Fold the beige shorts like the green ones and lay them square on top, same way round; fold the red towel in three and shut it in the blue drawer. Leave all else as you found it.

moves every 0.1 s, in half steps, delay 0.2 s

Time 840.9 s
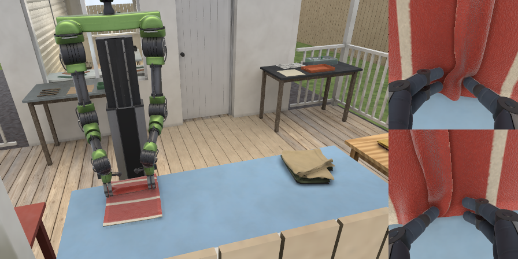C527 R370754566501600493522493403037t500468646i512523647m488523647e339664625 L427754579501600493477507597032t500525646i512476647m488476647e438664646

R502496492 L502494492496500499500t500504500i500496500m500496500
R501496494496500499500t500499500 L502494492496500499500
R503496497t500501500
Rt500503501
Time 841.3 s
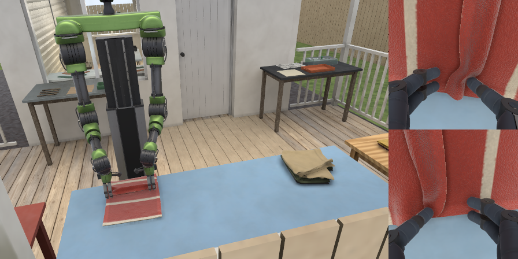C527 R370753564502600491522491403050t500461645i512529647m488529647e339664625 L428753578502600491478509597040t500529646i512472647m488472647e438664645

Rt500504501
R500498500t500505501
Rt500505500
hold
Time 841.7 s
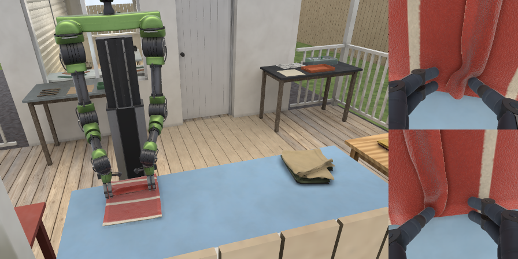C527 R370753564502600490522490403049t500464646i512530647m488530647e339664625 L428753577502600490478510597044t500531646i512470647m488470647e438664645

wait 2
Rt500501500
R500498500498500500500 L500498500498500500500
R500496498496498499500 L500496498496500499500
R501492494492498498500i500501500m500501500 L502492492492500498500t500501500i500499500m500499500
R502488490490500498500 L503486488490500498500
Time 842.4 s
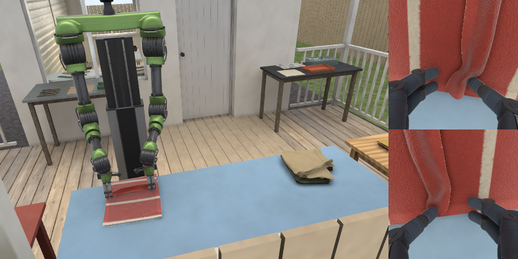C527 R370753563502600490522490403044t500469646i512530647m488530647e339664625 L428753577502600490478510597044t500531646i512470647m488470647e438664645

R504482484486500497500t500499500 L504482484486500497500
R505478481485500494500i500501500m500501500 L505478481484500496500i500499500m500499500
R505474479483500494500 L505476479482500496500
R505472481481500495500 L505472479481500495500
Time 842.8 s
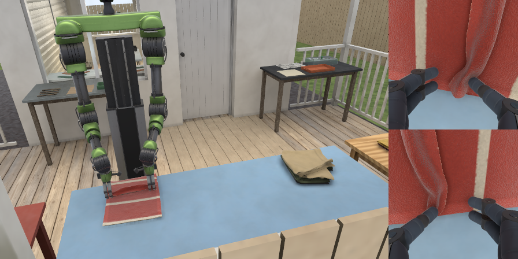C527 R371752562503599487523487404044t500469646i512530647m488530647e338664626 L428752576503599487478513597045t500532646i512470647m488470647e439664647

R505472481479500495500 L505470479479500495500
R505470481479500495500 L505468481479500495500
R504470484479500495500 L504470482479500495500
R503470486481500495500 L503470486481500495500
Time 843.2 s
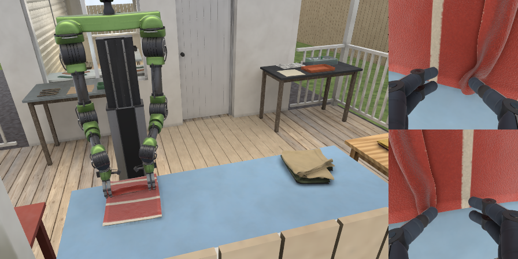C527 R372747558506597477522476405046t500468646i512531647m488531647e337665630 L429747571505597477478524595046t500532646i512469647m488469647e439664650

R503474488484500496500 L503474488484500496500
R502478492486500497500 L502480492486500497500
R501484494 L501484494
hold
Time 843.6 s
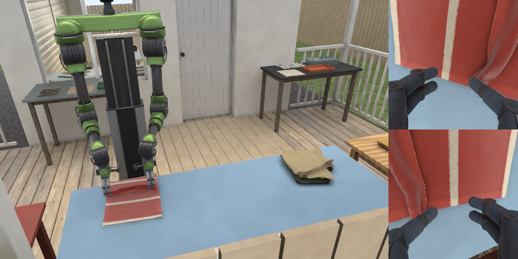C527 R372744556508594468522467408046t500468646i512531647m488531647e335665634 L430743569507594468479533592046t500532646i512469647m488469647e439665655

hold
hold
hold
R501500506t500501500i500499500m500499500 L498500508t500499500i500501500m500501500
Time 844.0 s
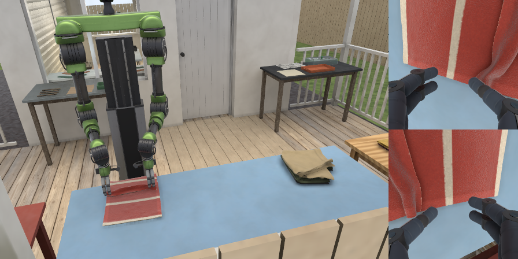C527 R372741554509593463521462410046t500468646i512531647m488531647e334665635 L430741568508593463479538590046t500532646i512469647m488469647e439665656

R503500513502500500500 L497502514502500500500t500497500i500503500m500503500
R505502524506500501500t500505499i500496499m500496499 L493502521506500501500t500496499i500503499
R505504532508500502500t500503500i500497500m500496500 L491504529508500502500t500497500i500504500m500503500
R505506538510500502500t500505499i500496499m500496499 L490506535510500502500t500496499i500504499m500503499
R506508545512500503500t500512497i500491498m500491498 L489508540512500501500t500490497i500508498m500508498
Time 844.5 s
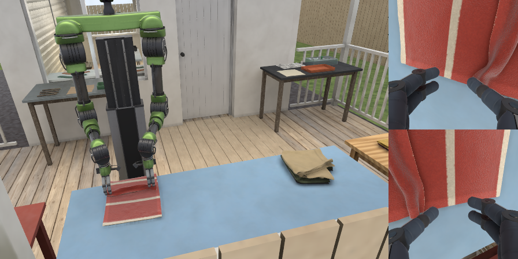C527 R373741556509593465521464409041t500471645i512529646m488529646e334665636 L429741569508593465479536591040t500529645i512472646m488472647e439665657

R505510548514500503500t500504500i500496500m500496500 L486510544514500501500t500498500i500501500m500502500
R505512550516500504500t500503501i500497501m500497501 L485512546514500503500t500494499i500505499m500505499
R503512550516500504500i500498501m500498501 L485514548516500504500t500501502i500501501m500501501
R500514551516500504500t500503500i500498500m500498500 L487514546516500504500t500498501i500503501m500503501
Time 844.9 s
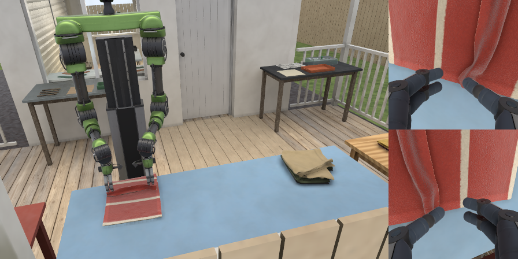C527 R374743562507595470522469408026t500479644i512523645m488522645e333665637 L428743574507595469479531593029t500522644i512477645m488477645e440665659

R498516553516500504500t500512496i500491497m500491497 L487516548516500504500t500498501i500503501m500503501
R498518555516500504500t500504500i500496500m500496500 L487516548516500504500t500496500i500504500m500504500
R496518552518500504500t500502501m500497501 L487520548516500504500t500496500i500505500m500505500
R496520551518500504500t500500503i500499502m500499502 L488522544518500504500t500496500i500505500m500505500
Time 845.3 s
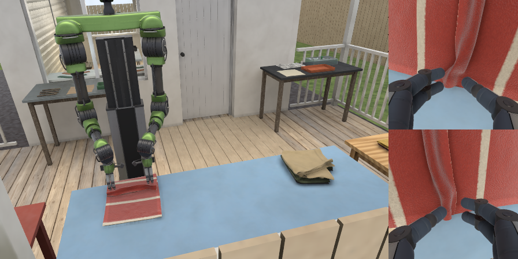C527 R374745570505597478522478405016t500484643i512518645m488517645e333665638 L425745582505597478478523595024t500521645i512480646m488479647e440665660

R496524542516500504500t500501501i500497501m500497501 L489526539518500504500t500496500i500504500m500504500
R494528534516500504500t500502500i500496500m500497500 L491528529516500504500t500496499i500503499m500503499
R495532523512500503500t500505498i500496499m500496499 L495532521512500503500t500489496i500508497m500508497
R496534516510500502500t500501500i500498500m500498500 L496532516510500502500t500499500i500501500m500501500
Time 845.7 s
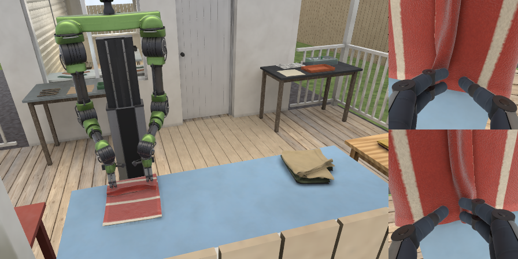C527 R373749578503599487523486404014t500485646i512516647m488515647e332665639 L424749589503599487478514597014t500516645i512485646m488485646e440665661

R497530512 L497530512t500495498i500504499m500504499
R498526508506500501500 L498524508506500501500t500503501i500498501m500498501
L499516504t500497499i500502499m500502499
Lt500504502i500498501m500498501
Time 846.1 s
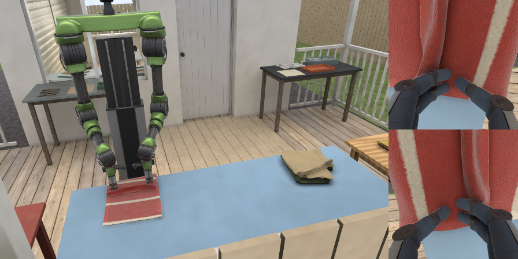C527 R373753580502600492523491403009t500487645i512513646m488513647e334665637 L423753591502600492478509597005t500511644i512489645m488488645e439665658

Lt500504502
hold
Li500499501m500499501
hold
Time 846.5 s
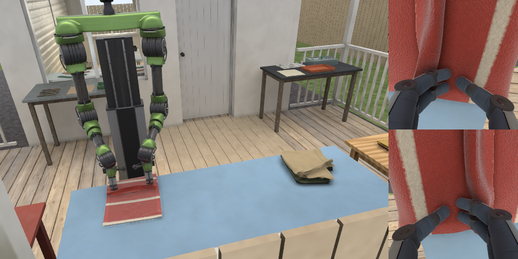C527 R373755581502600493523493403010t500486645i512513647m488513647e334665636 L423755592502600493478507597009t500513645i512488646m488487646e439665657

R500500500
R501500496 L501500496
R503500488498500500500 L502500490498500500500
R505500479 L505500479
R507500471496500499500t500499500 L505500470496498499500
R509500463496500499500 L507500461
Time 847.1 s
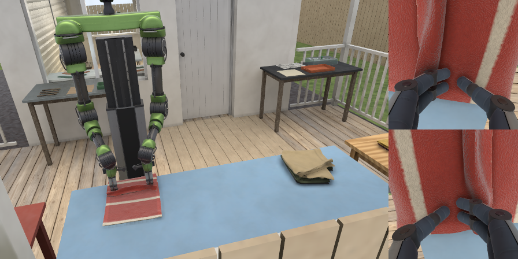C527 R373755580502600493523493403010t500486645i512513647m488513647e335665635 L423755591502600493478507597010t500514645i512487647m488487647e439665656

R512500458496500499500 L508500455496500499500
R511500453496500499500 L509500453496500499500
R511500451494500499500 L509498453494500499500
R511500453 L510500455494500499500
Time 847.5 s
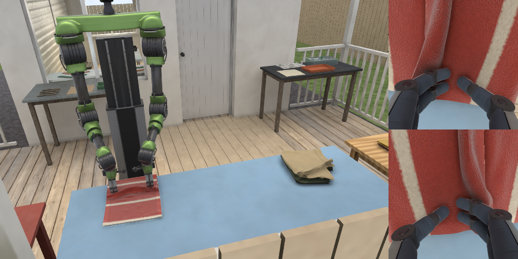C527 R374755575502600492523491403011t500485646i512513647m488513647e337665631 L424756586502600492477509597011t500514645i512487647m488487647e439665652

R510500455494500499500t500501500 L510498455494500499500
R510500457 L510500457
R510500459494500499500 L510498457494500499500
R509500461 L510500459t500500501
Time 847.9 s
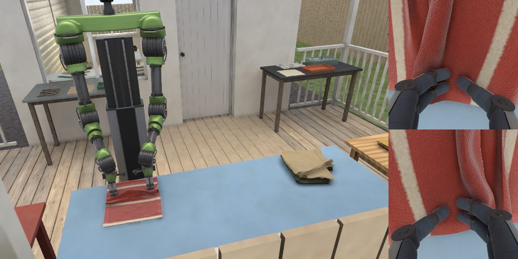C527 R376756568503599489523489403010t500485646i512513647m488513647e340664626 L426756579503599489477511597011t500514645i512487647m488487647e438664646

R509500461494500499500 L509500461494500499500
R507500463494500499500 L509500463
R507500463494500499500 L508500465494500499500
R506500466494500499500 L508498467
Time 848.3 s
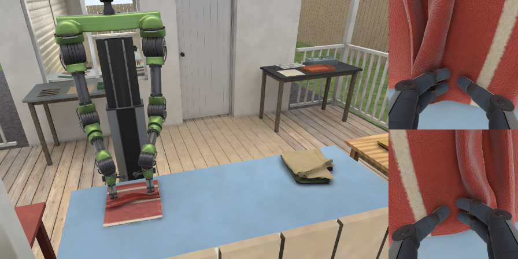C527 R377756560503599487523486404010t500486645i512513647m488513647e342663621 L427756571504599487477514596011t500515646i512487647m488487647e438663641

R506498466494500499500 L507500469494500499500t500500499
R505498468494500499500 L507498469492500500500
R505494470492500498500 L507496471490500500500
R502486474488500497500 L508486475488500497500
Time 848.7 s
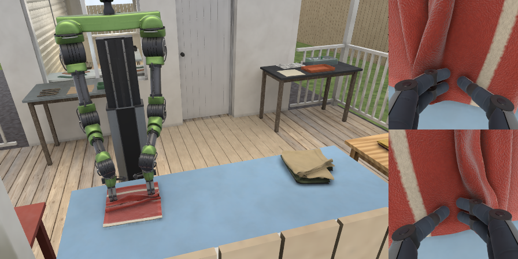C527 R378755555504599484523483404010t500486645i512513647m488513647e344662617 L428755566504599484478516596011t500515646i512487647m488487647e438661636

R500476475486500497500 L509476478488500497500
R497470479486500497500 L508470481488500497500
R494468482488500497500 L509466486488500497500
R495472487490500498500 L507470489490500498500
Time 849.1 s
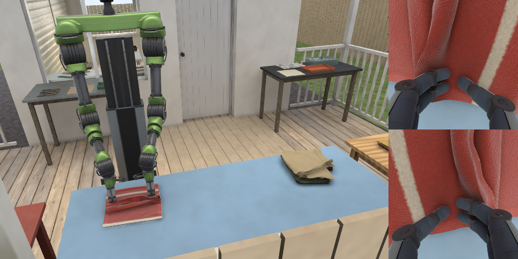C527 R379753550505598479522478405010t500486645i512513647m488513647e344662617 L430754561505598479478522595011t500515645i512487647m488487647e438661636

R496476489492500498500 L506476493492500498500
hold
R499492498 L502492499
hold
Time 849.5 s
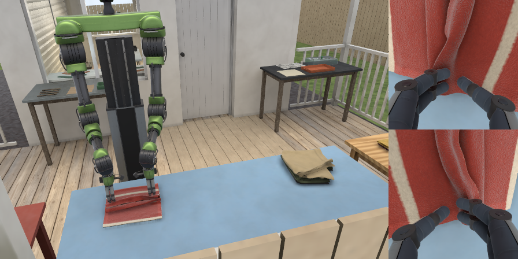C527 R378749548506596474522473406010t500486645i512513647m488513647e342663619 L431749559506596474478527594011t500515645i512487647m488487647e438662639

hold
hold
R498498508 L497500505
R499498512502500500500 L495500511502500500500
R497500520506500501500 L494500519506500501500
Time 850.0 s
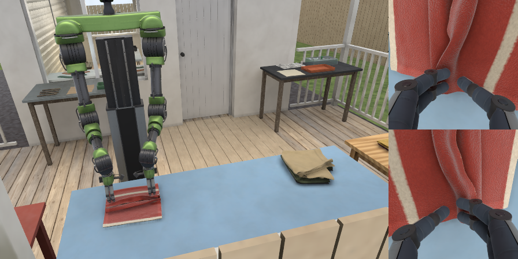C527 R378749547506596473522472406010t500486645i512513647m488513647e342663620 L431749559506596473478527594011t500515645i512487647m488487647e438662639

R498500528508500502500 L492500527508500502500
R496502536512500503500 L490502533510500502500
R494504542514500503500 L489504539512500501500
R496506544514500503500 L488506542514500501500
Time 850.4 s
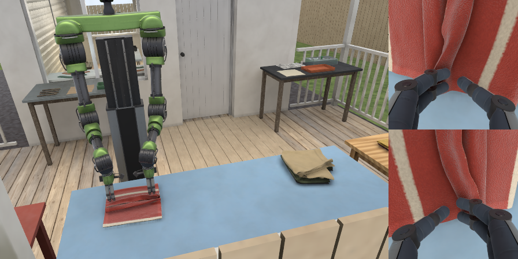C527 R378749549506597475522474406010t500486645i512513647m488513647e342663620 L430749561505597475478525594011t500515645i512487647m488487647e438662640

R495508548513500505500 L488508544514500503500
R497512547514500503500 L490512543514500503500
R496516544514500503500 L491516539514500503500
R496520534 L493520531512500503500
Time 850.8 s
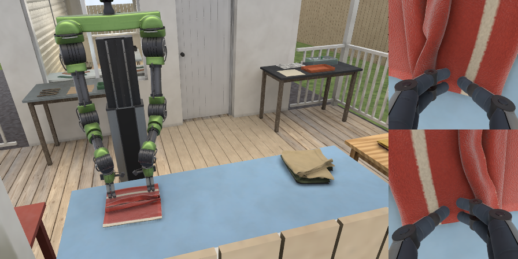C527 R377750556504598482522481404010t500486645i512513647m488513647e341663622 L429750567505598482478519596011t500515645i512487647m488487647e438663642

R496524526508500502500 L495522523
R496524516 L497522514506500501500
R498520510504500501500 L498520508
R499514506 L499514504
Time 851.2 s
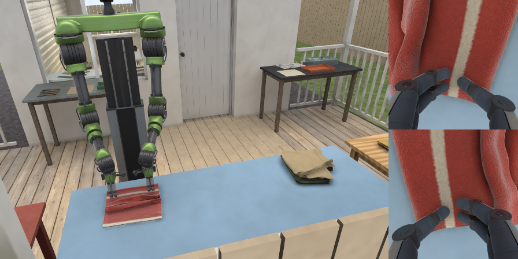C527 R376753562503599488523487403010t500486645i512513647m488513647e341664623 L427753572503599488477513597011t500515645i512487647m488487647e438663642

hold
hold
Rt500499500
hold
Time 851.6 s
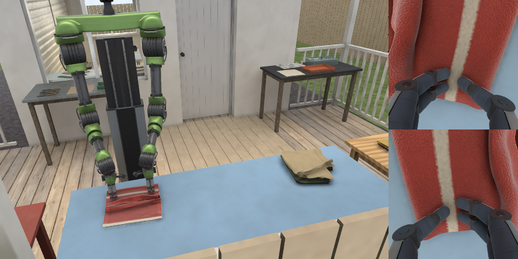C527 R376756563502599489523489403009t500486645i512513647m488513647e342663622 L427755573503599489477511597011t500515645i512487647m488487647e438662640

hold
R499498506 L499500506t500500501
R498498510 L498500510
R496500518t500498501 L496500518
R495500523502500500500 L495498523502500500500
R493500529 L493500531
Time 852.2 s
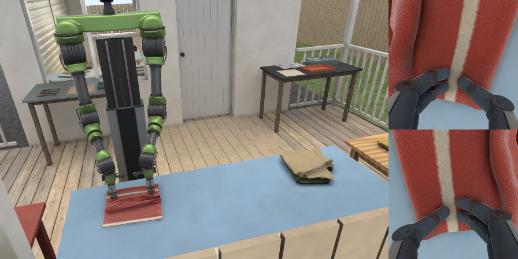C527 R376755563503599489523489403009t500486645i512513647m488513647e341663622 L427756573503599489477511597010t500514646i512487647m488487647e438663641

R492498533 L492500535
R492500535502500500500 L491500537502500500500t500501500
R491500537 L491498537
R493500537502500500500 L491498539502500500500
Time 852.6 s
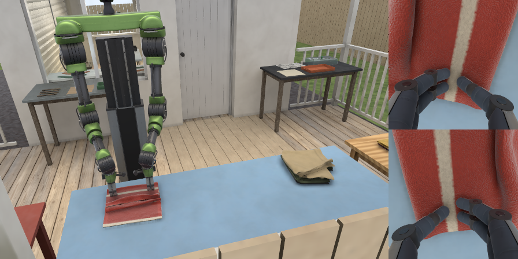C527 R375755567502599490523490403010t500485646i512513647m488513647e340664625 L426756578503599490477510597010t500514646i512487647m488487647e438663644

R493500537 L491500539502500500500
R491500539502500500500 L491500539
R491500539 L491500539502500500500t500501500
R491500539502500500500 L491500539
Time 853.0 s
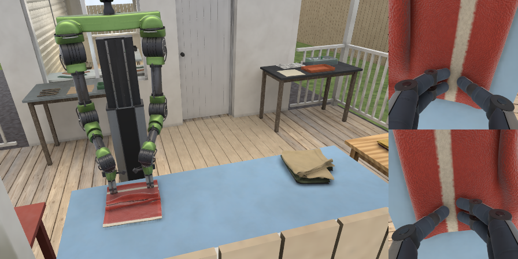C527 R374755573502600491523491403010t500485646i512513647m488513647e338665629 L425755583502600491477509597010t500514646i512487647m488487647e438664649

R491500539502500500500 L491500539501500502500
R491500539 L491500539501500502500
R491500539502500500500 L491500539
R491500537502500500500t500499500 L491498539502500500500
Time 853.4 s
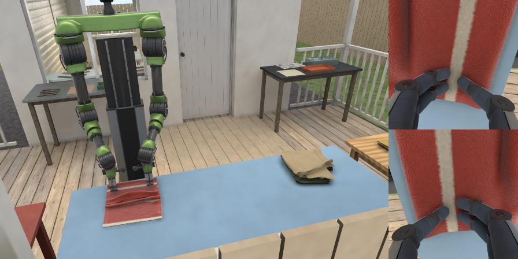C527 R373755578502600492523492403010t500485646i512513647m488513647e335665634 L424755588502600492477508597011t500514645i512487647m488487647e439665654

R491500537 L491500539
R491498537502500500500 L491498539502500500500
R491500539 L491500539504500501500
R492500535502500500500 L492500535
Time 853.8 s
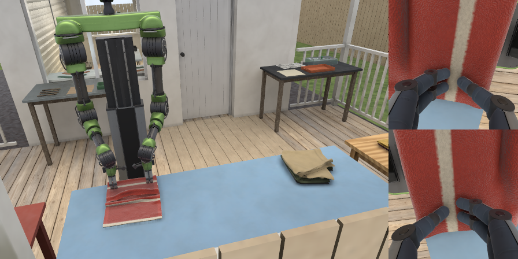C527 R372755583502600493523493403010t500485645i512513647m488513647e333665638 L422755594502600493477507597011t500514645i512487647m488487647e440665659

R493500531502500500500 L493500531
R494500525 L494500527
R495500519502500500500 L495500519
L497498514
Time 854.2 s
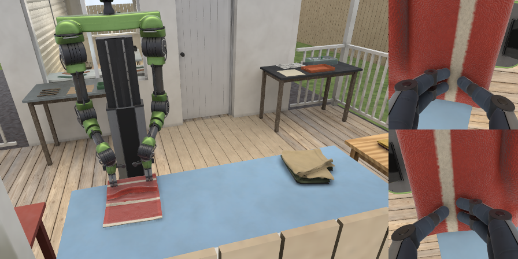C527 R370755589501600494523494403010t500485645i512513647m488513647e331665642 L421756600501600495477506597011t500515645i512487647m488487647e440665663

R498500508 L498500508
hold
hold
Rt500500501
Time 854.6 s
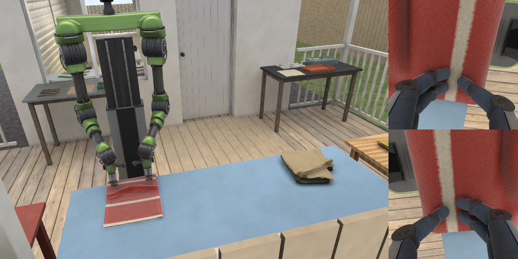C527 R370756591501600495523495403010t500485645i512513647m488513647e330665643 L420755602501600495477506597011t500515645i512487647m488487647e441665665

hold
Rt500497500i500503500m500503500 Lt500503500i500497500m500498500
R500500502498500500500t500496500 L501500502498500500500t500504500
R500500500494502499500t500495500i500503500m500503500 L502500500496500499500t500506500i500496500m500496500
R500500498t500494500i500504500m500504500 L502500499t500506500i500496500m500496500
R500500498t500493500i500504500m500505500 L503500497t500506500i500496500m500495500
R501500496498500500500t500492500i500505500m500505500 L501500496t500506500i500496500m500496500
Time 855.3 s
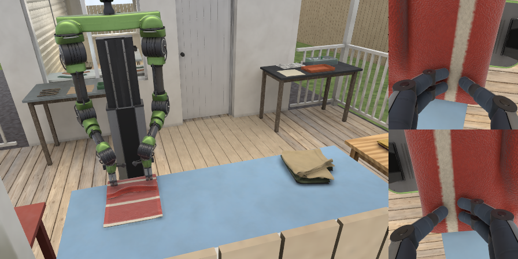C527 R370756591501600495523495403014t500484645i512515646m488514647e329665643 L421756602501600494477506597015t500517645i512485647m488485647e441665666

R501500494t500492500i500505500m500505500 L501500494498500500500t500507500i500495500m500495500
R501500494t500493500i500504500m500504500 L501500494t500506500
R501500494t500492500i500505500m500506500 L501500494t500507500i500495500m500495500
R501500494 L501500494
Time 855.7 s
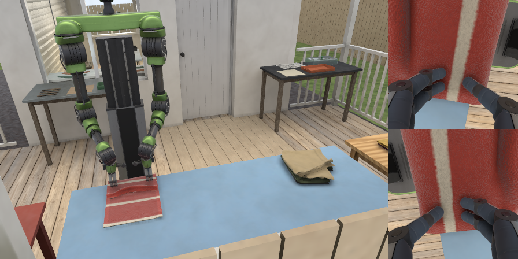C527 R370756590502600492522492403026t500476645i512520646m488520646e329665643 L421756601501600493477507597027t500524645i512480646m488480646e441665665

R501500494t500493500i500506500m500505500 L501498496t500507501i500495500m500495500
R501498494t500495501 L501498496
R501498494t500494501i500505500m500505500 L501498494t500507501i500495500m500495500
R501498494 L501500494
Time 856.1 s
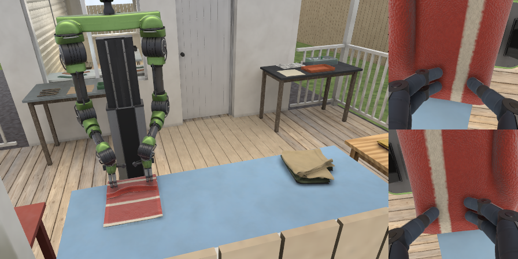C527 R370756589502600492522492403037t500470645i512524646m488525646e330665642 L421756600502600493477508597036t500529645i512476646m488476646e441665665

R501500494t500494500i500505500m500505500 L501500494t500506500i500495500m500495500
R501500494 L501500494
R501500494502500500500t500494500i500505500m500505500 L501500494502500500500t500506500i500495500m500495500
R501500494t500496500 L501500494t500504500
